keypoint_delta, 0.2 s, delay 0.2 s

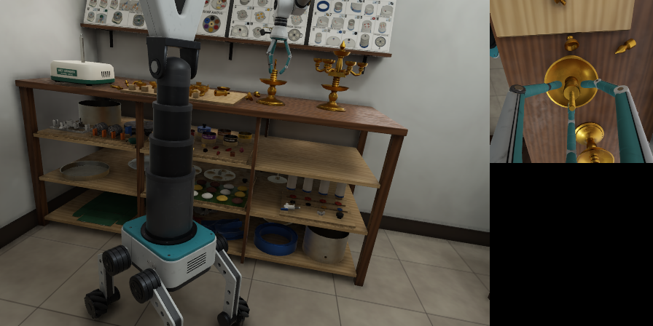R 151 58 1568, 0 100 1, 67 0 74, 46, tips 0 -30 199, 25 15 199, -26 15 199. Base. Camera 1016, 3 33 94, 100 -10 0

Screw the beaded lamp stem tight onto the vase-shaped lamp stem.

R500499501504500501497501495t500502500i498499500m502499500 B500500500
